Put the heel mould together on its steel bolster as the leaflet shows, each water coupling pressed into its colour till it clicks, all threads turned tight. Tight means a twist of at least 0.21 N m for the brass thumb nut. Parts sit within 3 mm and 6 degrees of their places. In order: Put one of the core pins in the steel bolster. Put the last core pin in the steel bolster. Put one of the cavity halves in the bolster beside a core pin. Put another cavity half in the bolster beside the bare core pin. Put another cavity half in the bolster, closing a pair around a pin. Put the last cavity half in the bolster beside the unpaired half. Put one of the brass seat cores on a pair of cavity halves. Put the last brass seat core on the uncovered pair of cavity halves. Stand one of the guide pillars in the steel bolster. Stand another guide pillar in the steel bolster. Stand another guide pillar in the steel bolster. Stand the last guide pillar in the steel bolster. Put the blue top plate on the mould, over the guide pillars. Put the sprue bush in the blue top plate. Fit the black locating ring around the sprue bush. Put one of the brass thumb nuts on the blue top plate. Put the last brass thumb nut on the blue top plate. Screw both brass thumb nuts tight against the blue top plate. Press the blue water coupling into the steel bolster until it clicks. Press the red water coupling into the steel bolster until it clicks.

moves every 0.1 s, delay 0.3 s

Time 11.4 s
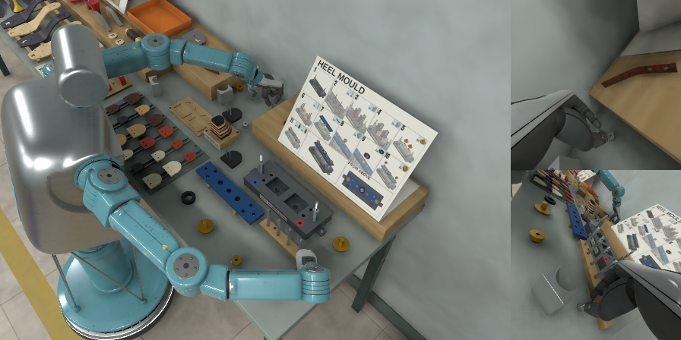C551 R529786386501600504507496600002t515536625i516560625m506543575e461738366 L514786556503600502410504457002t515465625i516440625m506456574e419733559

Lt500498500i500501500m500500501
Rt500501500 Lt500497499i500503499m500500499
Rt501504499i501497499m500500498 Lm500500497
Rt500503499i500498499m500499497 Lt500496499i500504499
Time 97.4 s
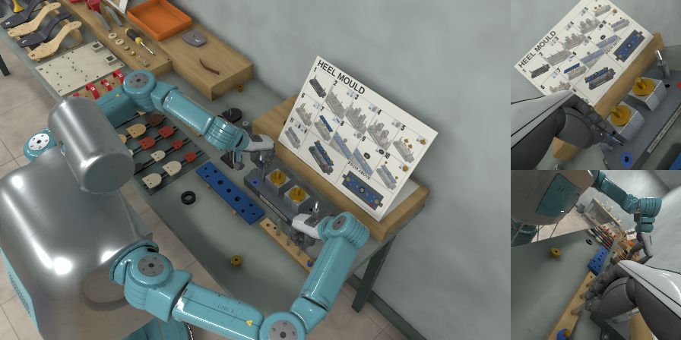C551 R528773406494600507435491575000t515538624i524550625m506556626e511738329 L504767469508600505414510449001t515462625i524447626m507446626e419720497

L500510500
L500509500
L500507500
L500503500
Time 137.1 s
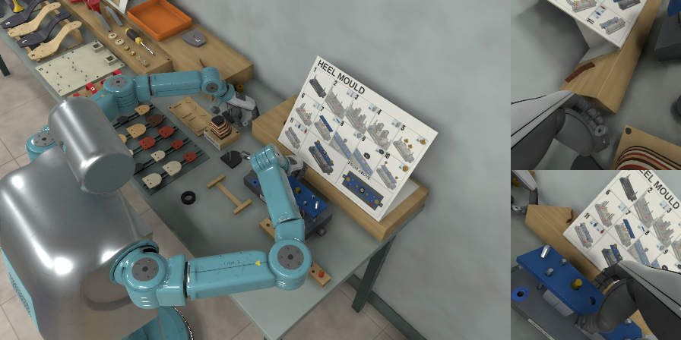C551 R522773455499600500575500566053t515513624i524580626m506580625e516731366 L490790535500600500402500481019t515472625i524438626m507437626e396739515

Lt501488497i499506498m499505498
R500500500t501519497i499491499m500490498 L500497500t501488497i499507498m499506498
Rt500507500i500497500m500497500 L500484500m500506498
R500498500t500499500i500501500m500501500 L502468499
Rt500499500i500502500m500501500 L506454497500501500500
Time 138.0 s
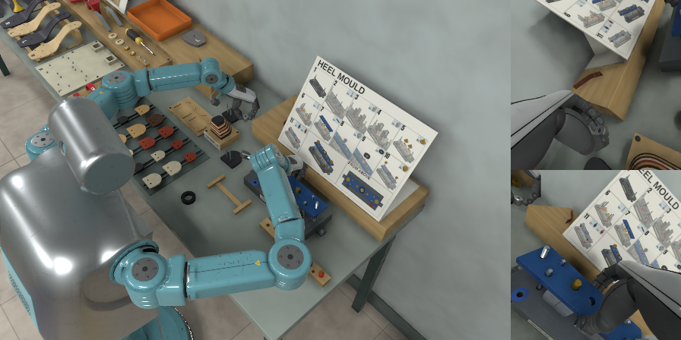C551 R522772456499600501575500566056t515510625i524582626m506582626e516731366 L491779535500600500402500482017t515470624i524438625m506438625e397733515

R499484498m500506500 L535468470500503500500e538477467
R496474493500498500500t500497500 L536478463501503500500
R492467486500494500500e501482486 L534485457501503500500
R485465475500490500500 L530493452500503500500
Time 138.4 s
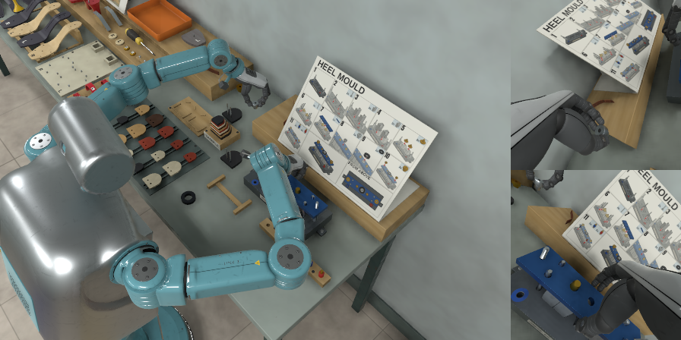C551 R522771456499600500575500566066t515506625i524587626m506587626e516731366 L501759528500600500401500485017t515470624i524438625m506438625e408724508

R481466466500487500500 L526497450500503500500
R478467461500485500500 L521499448500503500500
R477468461499484500500 L517500446500503499500
R477468461499484500500 L513501444500503499500
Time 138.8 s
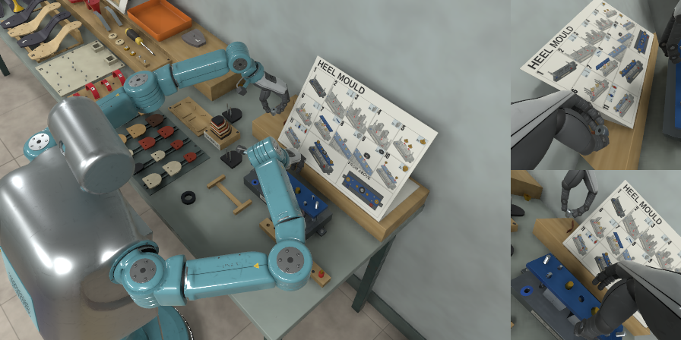C551 R519758450499600501569500572072t515503625i524589626m506590626e516724361 L514752510500600500401500489017t515470624i524438625m506438625e422718492

R477469461499484501500 L509502444500503500500e505497489
R477468460499484501500 L505502443500503500500e503495491
R477468460499483500500 L502504444500503500500
R477468460499483500500 L499513447500503500500
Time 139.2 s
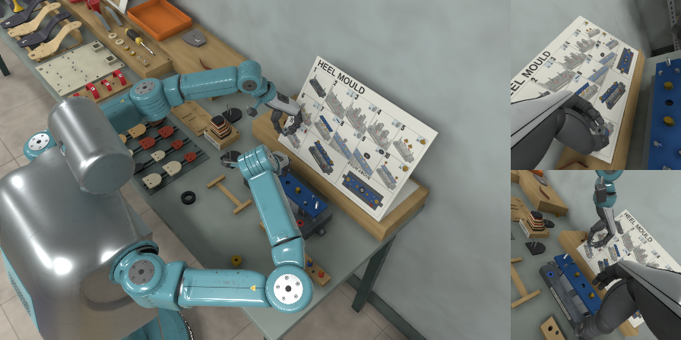C551 R509745434500600501552499586072t515503625i524589626m506590626e515721345 L522752487500600500400500494017t515470624i524438625m506438625e427718485

R477469460499484501500 L498521454500502500500
R477471461500484501500e488494475 L498526470
R478475463500485501500 L499525487499501500500
R484489473499489501500 L499515497
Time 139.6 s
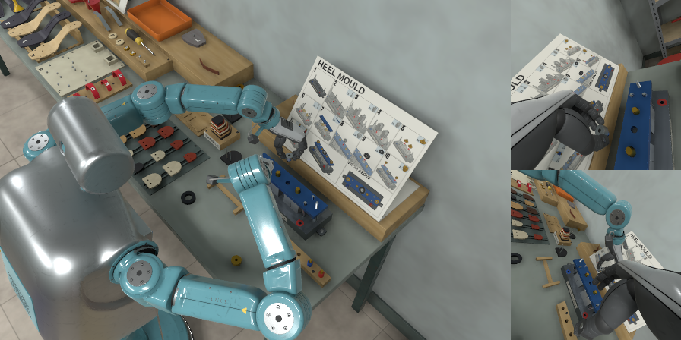C551 R499731417501600500530499595072t515503625i524590626m506590626e511718332 L523755463500600500400500498017t515470624i524438625m506438625e429717481

R491503484499493501500 L500506500
R497506493
R499503498
hold
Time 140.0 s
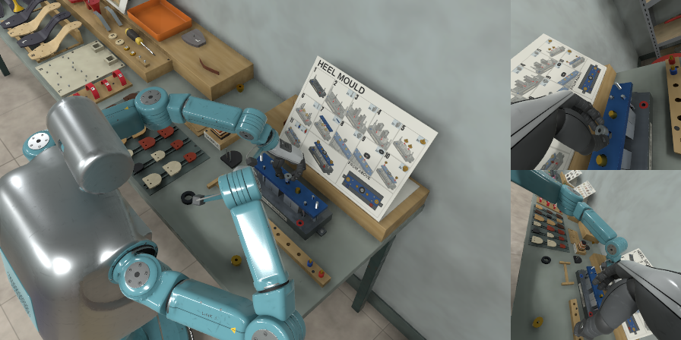C551 R490722402501600501510499600072t515503625i524590626m506590626e507716322 L522764455500600500400500499017t515470624i524438625m506438625e430721481

hold
R500500500
hold
hold
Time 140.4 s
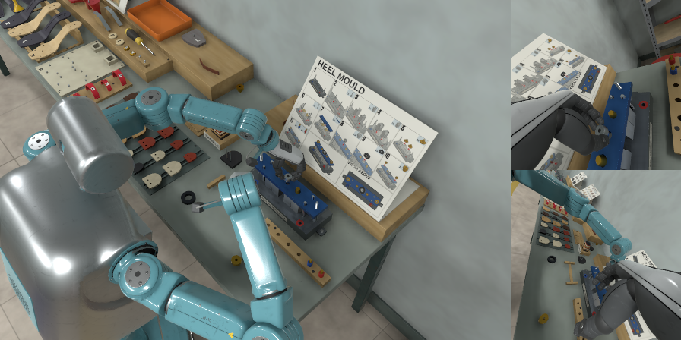C551 R489724400500600500507500600072t515503625i524590626m506590626e506718320 L522765455500600500400500499017t515470624i524438625m506438625e430722481

L500503500501500499500
L500506500
L500508500
L500507500
L500506499
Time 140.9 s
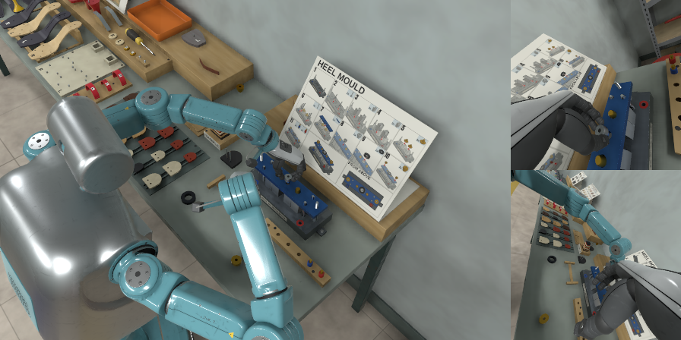C551 R489724400500600500507500600072t515503625i524590626m506590626e506718320 L522765455501600500400501499017t515470624i524438625m506438625e430722481

L500505500t500489497
L500504500
L500503500
L500502500
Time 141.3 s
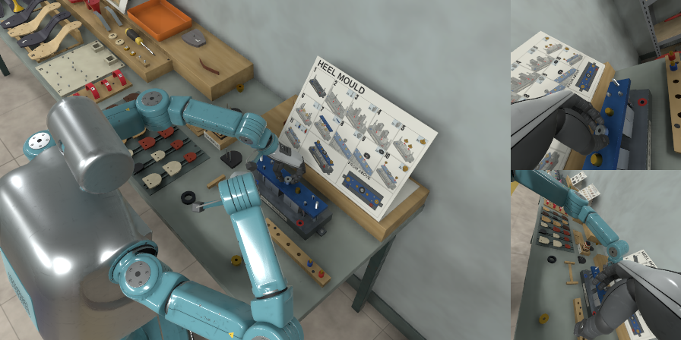C551 R489724400500600500507500600072t515503625i524590626m506590626e506718320 L522768455501600501400501499017t515470624i524438625m506438625e430723481

hold
hold
hold
hold
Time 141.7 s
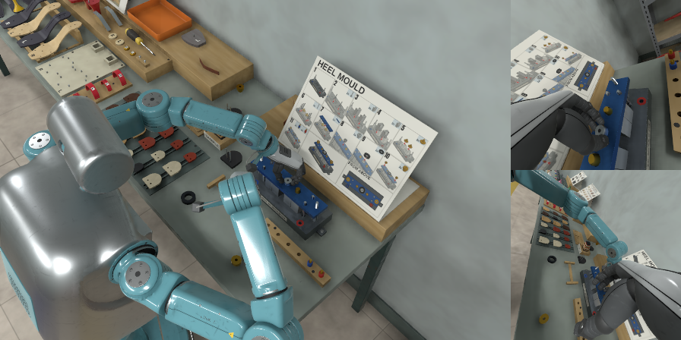C551 R489724400500600500507500600072t515503625i524590626m506590626e506718320 L522770455501600501400501499017t515470624i524438625m506438625e430724481

Ri500501500 Lt500494499i500503499m500503499
Rt501508500i499497500m500496499 L500499500t499500500i500501500m500501500
Rt500501500i500499500m500498500 Lt500501500i500499500m500499500
Rt500505500i500497500m500497500 Lt500501500i500498500m500498500
Rt500499500i500499500m500501500 Lt500502500i500497500m500497500
L500498500t500502500i500497500m500497500
Ri500501500m500501500 L500492500t500508500i500491500m500491500
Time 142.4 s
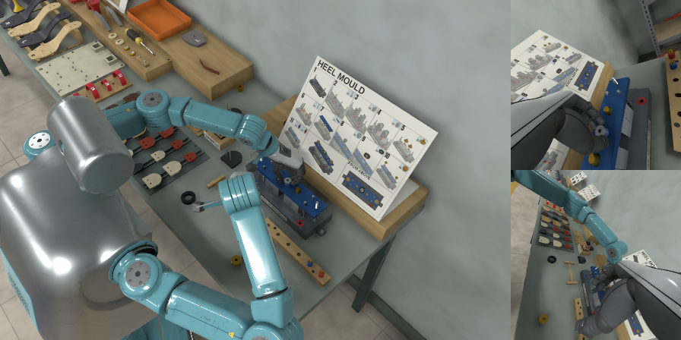C551 R489724400500600500507500600066t515507625i524588626m506587625e506718320 L522769455501600501400501499019t514472625i524438626m506438626e430724482

L499484500t501512500i500487500m500487500
L491475502t501511500i500487500m500488500e495483508
R500501502 L481469504i500492500
R499507512 L469469508
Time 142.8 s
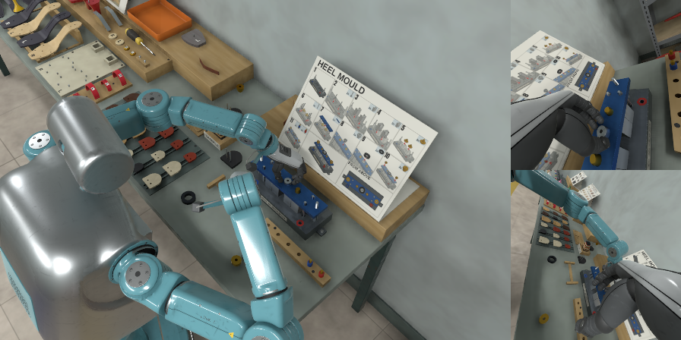C551 R489724400500600500507500600066t515507625i524587626m506588625e506718320 L522768455501600501400501499027t514475625i524433626m506433626e430723481

R499514524 L461471509
R497521535e511498524 L456473510
R496526542e512499530 L455474510
R493529544500500499500 L455475511
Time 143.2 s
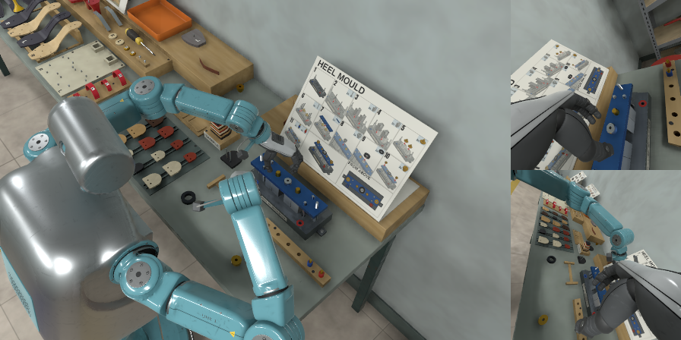C551 R489725402500600500508500600067t515507625i524588626m506588625e507718322 L515756457501600501400501499049t515485625i524421626m506421626e425716489

R489531543 L455474511e466483523
R486531541 L455474510
R483532539 L455474510
R479533538 L455475510
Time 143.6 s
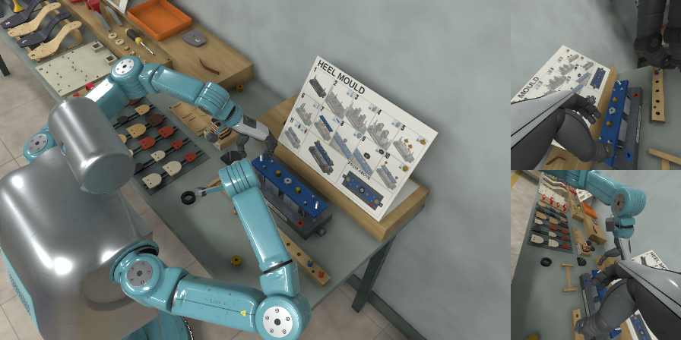C551 R488735419500600499507501600067t515507625i524588626m506588625e512718334 L496745461502600501400502499050t515486625i524421626m506421626e411710502

R476533536 L456474511
R473532533 L455474510499500502500
R470532530 L455474510
R467533526e495511543 L456477510e463490509
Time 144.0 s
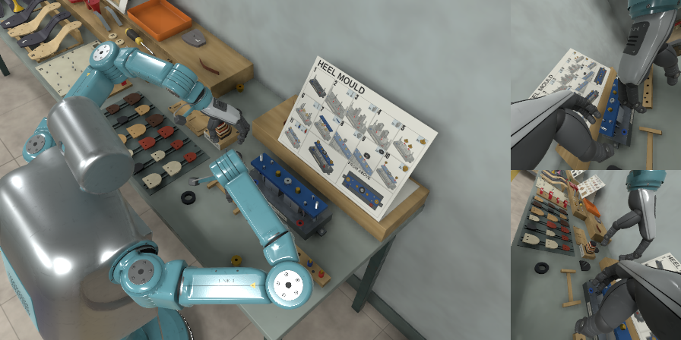C551 R481749436500600499507501600067t515507625i524588626m506588625e516721352 L477734466502600501400502499050t515486625i524421626m506421626e397704510

R464532523e492511542 L459482510500500501500e464494507
R461531520e489513543 L470495507
R460531517 L484506504
R462532514 L494508501
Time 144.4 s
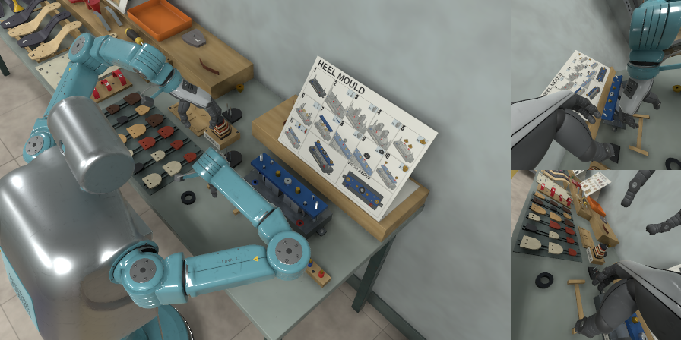C551 R468763449500600499507501600067t515507625i524588626m506588625e515725370 L458724470501600500400501499050t515486625i524421626m506421626e381701515

R467532510
R477527505501500500500
R488520502
R496511501
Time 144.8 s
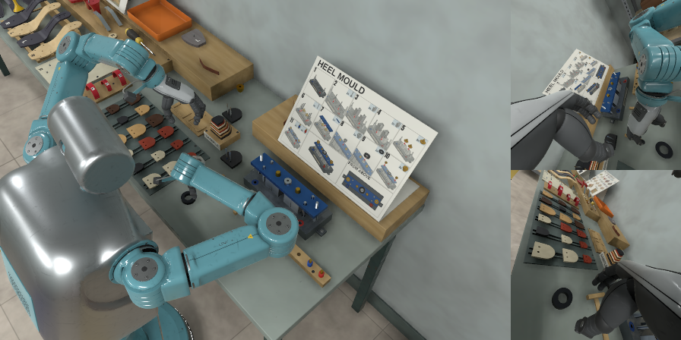C551 R452776456500600499507501600067t515507625i524588626m506588625e510732388 L450724472500600500400500499050t515486625i524421626m506421626e374702517

hold
hold
hold
hold
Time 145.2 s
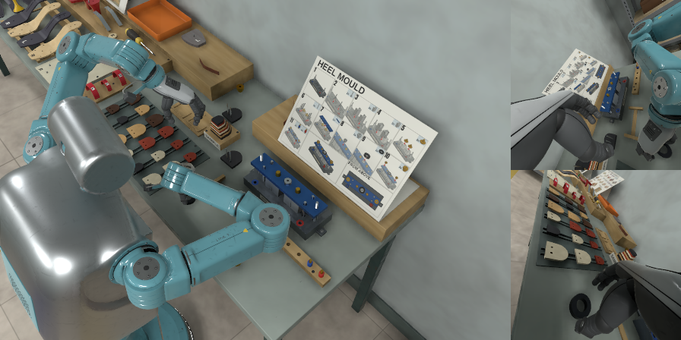C551 R445785458500600500507500600067t515507625i524588626m506588625e506738394 L450724472500600500400500499050t515486625i524421626m506421626e374702517

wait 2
R500505499t500503500i500496500m500495500
R499510499
R499512500t500503500i500496500m500495500
R500512500t500503500i500496500m500495500
R500511500t500503500i500496500m500495500
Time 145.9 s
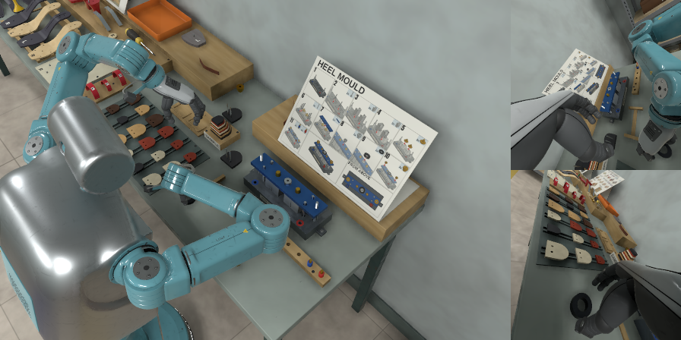C551 R445786458500600500507500600064t515508625i524586626m506586625e506739394 L450724472500600500400500499050t515486625i524421626m506421626e374702517

R500510500t500503500i500495500m500495500e500503500
R499508500t500503500i500495500m500495500
R500505500t500504500i500495500m500495500
R500502500t500504500i500495500m500495500
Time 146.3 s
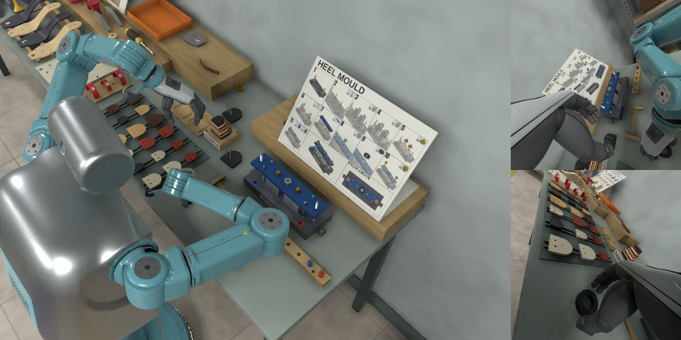C551 R445791458500600500507500600055t515511625i524581626m506580626e506742393 L450724472500600500400500499050t515486625i524421626m506421626e374702517

Rt500504500i500494500m500495500
Rt500504500i500494500m500494500
Rt500505500i500494500m500494500
Rt500500499i500494500m500500499
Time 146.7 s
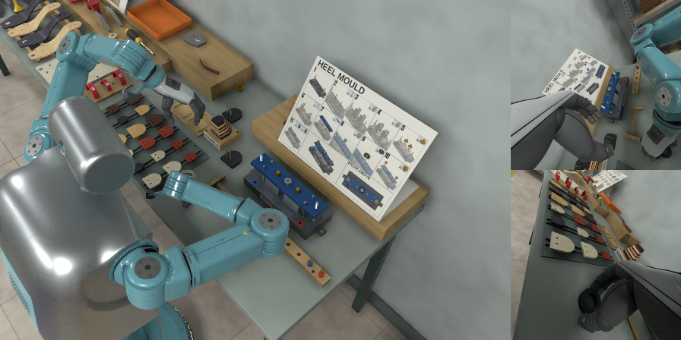C551 R445793458500600500507500600045t515515625i524575626m506574626e506743394 L450724472500600500400500499050t515486625i524421626m506421626e374702517

Rt500503499i500498499m500498499
Rt500509499i500497499m500497499
Rt501513499i499496499m500495499
R500498500t501510499i499497499m500496499
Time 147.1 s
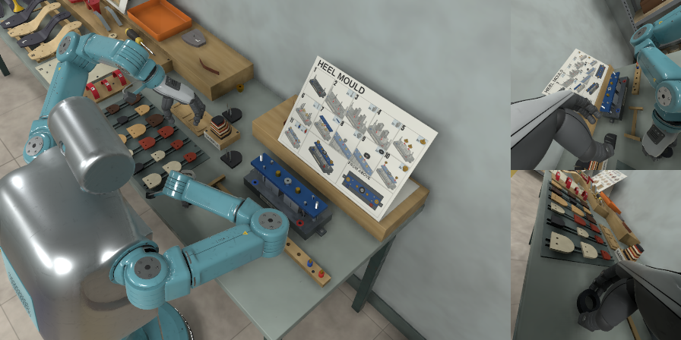C551 R445793458500600500507500600041t515515625i524570626m506571625e506743394 L450724472500600500400500499050t515486625i524421626m506421626e374702517

R500489500t500510499i499495499m500495499
R500479500
R500473500
R500474501t500511498m500494498
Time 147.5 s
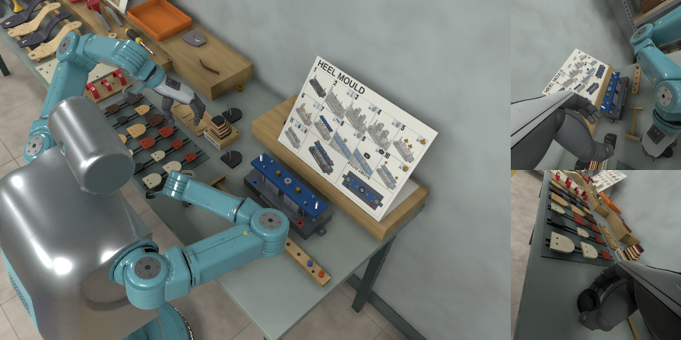C551 R445793458500600500507500600038t516518625i524571625m506570625e506743394 L450724472500600500400500499050t515486625i524421626m506421626e374702517

R500483500t501512498i499494499
Rt501513498m500493498
R500499500i499493499
hold
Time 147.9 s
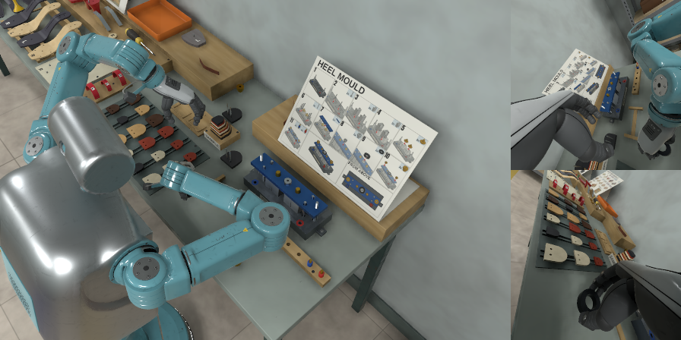C551 R445782458500600500507500600038t515518625i524571625m506570625e506737394 L450724472500600500400500499050t515486625i524421626m506421626e374702517

hold
hold
B504500500
B516499500
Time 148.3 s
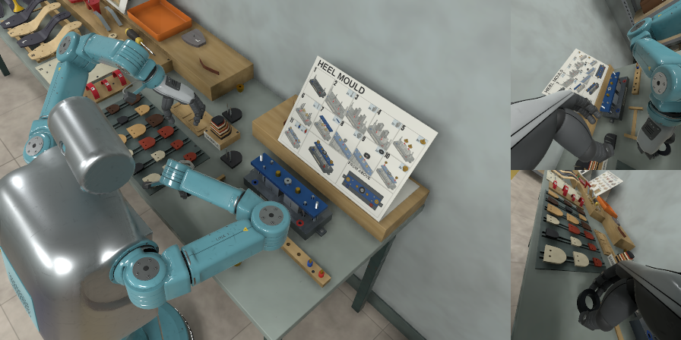C551 R445782458500600500507500600038t516518624i524570626m506570625e506736394 L450724472500600500400500499050t515486625i524421626m506421626e374702517

B532497499
B545496499
B549496499
B544496500
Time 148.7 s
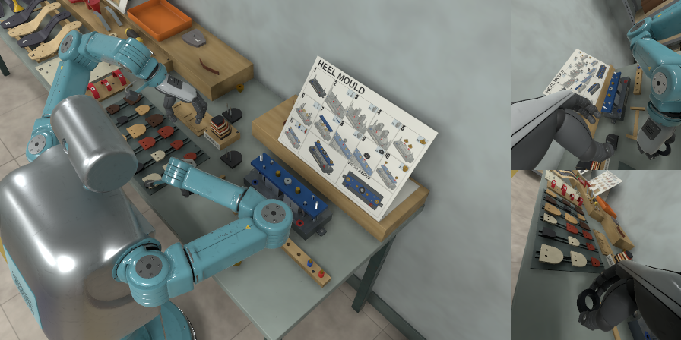C551 R448781460501600500507500600038t516518625i524570626m506570625e508736396 L453723474500600500400500499050t515486625i524421626m506421626e376702519

B531497500
B515499500
hold
hold
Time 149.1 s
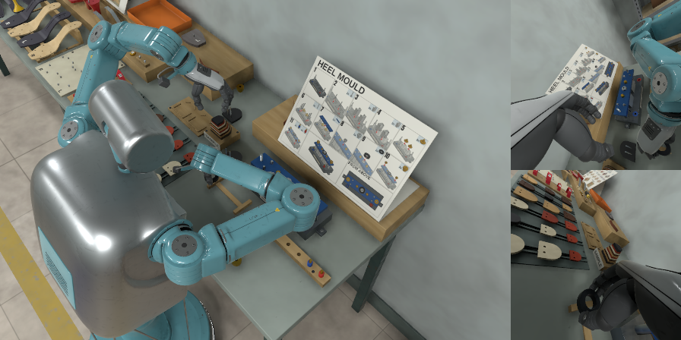C551 R465782472500600500508500600038t516518625i524570626m506570625e524736407 L470724487500600500400500499050t515486625i524421626m506421626e393702530

hold
hold
hold
hold
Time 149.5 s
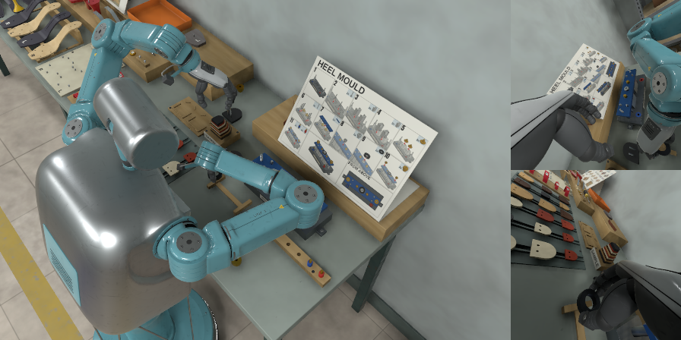C551 R466782473500600500508500600038t516518625i524570626m506570625e528736410 L471723487500600500400500499050t515486625i524421626m506421626e396702533

R502490499 L501507512500498500500
R507480498500502500500 L503515526500497500500
R521472494500505500500 L505521538500495500500
R535471489500508500500 L505524544500494500500
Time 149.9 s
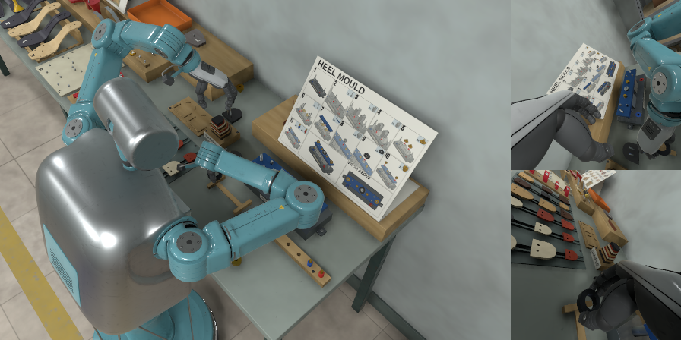C551 R467781473500600500508500600038t516518625i524570626m506570625e527736409 L471724488500600500400500499050t515486625i524421626m506421626e395702533

R545476486500510500500 L506526547500494500500
R550482485499511500500 L506526548500494500500
R551485484499511500500e513492457 L506526548501494500500
R552486484500512500500e510491457 L505526548501494500500
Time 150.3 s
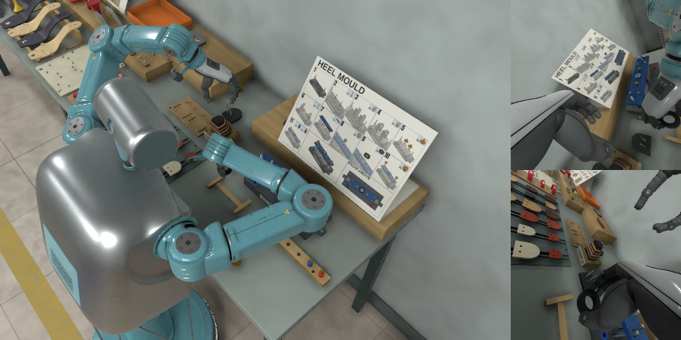C551 R477770470500600500516499599038t516518625i524570626m506570625e531730403 L473733504500600500400500492050t515486625i524421626m506421626e390709536

R552486484500512500500 L505526547501494500500e491511502
R552486484500512500500 L506527548500493500500
R551489484500511500500 L506526548500493499500
R548495485499511499500 L506527548501494499500
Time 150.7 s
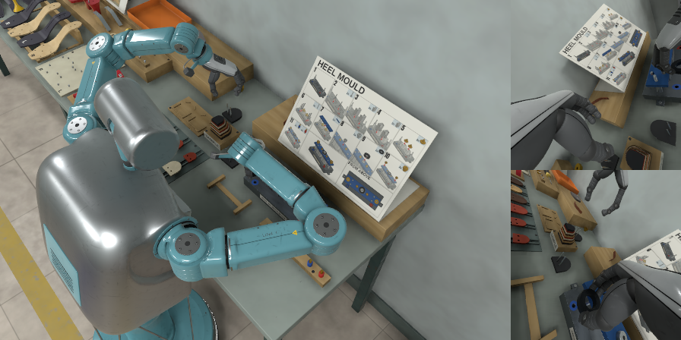C551 R499764463500600500533500595038t516518625i524570626m506570625e537727385 L476744525500600500401500483050t515486625i524421626m506421626e386717538

R534506490499508499500 L506526547501494500500
R517515495500504500500 L506526547500494500500
R506514498 L505526548500493500500
L505526547501493499500
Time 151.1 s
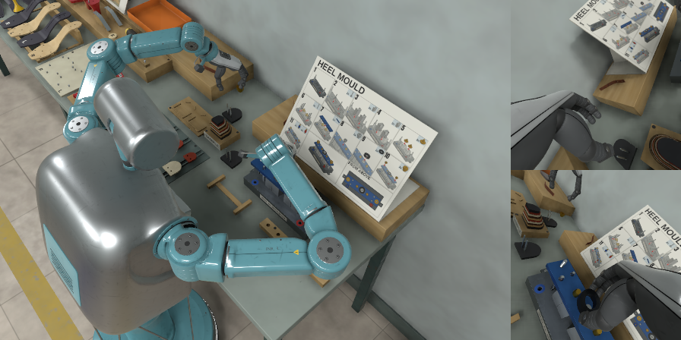C551 R520760456500600500547500588038t516518625i524570626m506570625e537726369 L479756545500600500403500474050t515486625i524421626m506421626e384723539

R500501500500500499500 L506525547501494499500
L507526547501494500500
L506528544501494500500
L505529538501495500500
